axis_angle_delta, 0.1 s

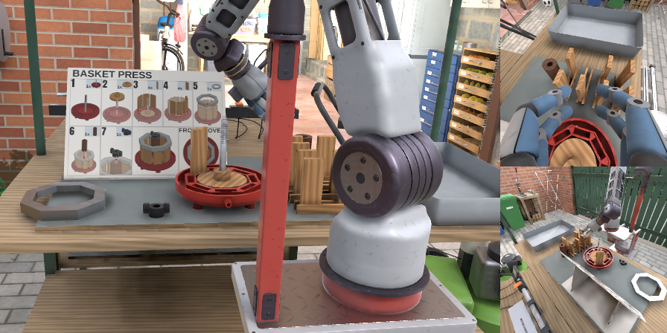R 745 70 214, 20 -66 -72, -96 -30 0, 36, tips 19 -26 146, 18 26 147, -18 26 147, -18 -26 147. Base. Camera -410 334 472, 94 -16 -31, -16 -99 5

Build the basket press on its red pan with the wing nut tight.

position: -1.5 -6.3 -1.7; rotation: -0.08 -0.05 -1.00 7.1; gripper: 3.6; thumb: 0.0 0.0 0.0; index: 0.0 0.0 0.0; middle: 0.0 0.0 0.0; ring: 0.0 0.0 0.0
base: 0.0 0.0 0.0
